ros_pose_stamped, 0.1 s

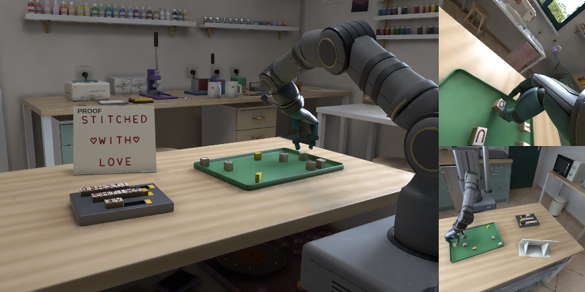R 559 -189 48, 0 1 -100, -25 -97 -1, 16, tips 12 20 104, 13 60 105, 6 36 62. Base. Camera -278 638 307, 82 -53 -22, -54 -84 1
pose: {position: {x: 0.5593, y: -0.1886, z: 0.0475}, orientation: {x: -0.992, y: 0.125, z: 0.001, w: 0.004}}
gripper: {position: 0.0158}
thumb: {thumb_x: 0.0122, thumb_y: 0.0198, thumb_z: 0.1043}
index: {index_x: 0.0127, index_y: 0.0598, index_z: 0.1052}
middle: {middle_x: 0.0057, middle_y: 0.0365, middle_z: 0.0624}
base: {forward: 0.0000, left: 0.0000, turn_left: 0.000}

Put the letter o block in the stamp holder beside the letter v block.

pose: {position: {x: 0.5621, y: -0.1908, z: 0.0332}, orientation: {x: -0.992, y: 0.125, z: 0.000, w: 0.004}}
gripper: {position: 0.0163}
thumb: {thumb_x: 0.0124, thumb_y: 0.0203, thumb_z: 0.1043}
index: {index_x: 0.0127, index_y: 0.0597, index_z: 0.1052}
middle: {middle_x: 0.0057, middle_y: 0.0363, middle_z: 0.0623}
base: {forward: 0.0000, left: 0.0002, turn_left: 0.000}
